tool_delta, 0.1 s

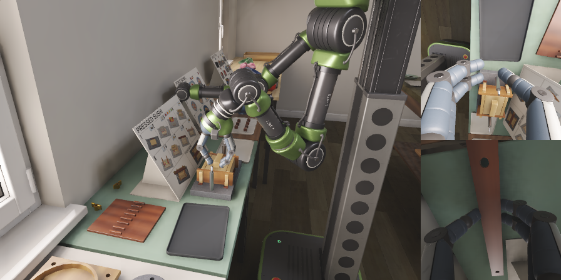R -195 606 1424, 0 100 0, 96 0 -27, 24, tips 0 -21 144, 12 20 146, -12 20 146. L 19 419 784, 0 100 0, -98 0 19, 20, tips 0 19 145, 12 -18 146, -12 -18 147. Base. Camera 1428, 0 41 91, 100 0 0

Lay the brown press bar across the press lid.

R499500497500500500485t500521492i500483494m500482494 L500500500500500500501t500500500i500500500m500501500 B500500500
